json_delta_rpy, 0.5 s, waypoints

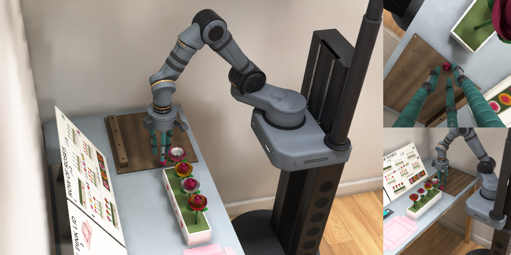R 491 -49 53, 0 0 -100, 10 100 0, 36. Base. Camera 821 1331 1332, -23 -74 -63, -96 27 5

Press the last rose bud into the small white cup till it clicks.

{"arm": {"position": {"x": -2.4, "y": 1.5, "z": -8.1}, "rotation": {"roll": -0.3, "pitch": 0.0, "yaw": 0.1}}, "base": {"forward": 0.0, "left": 0.1, "turn_left": 0.0}}
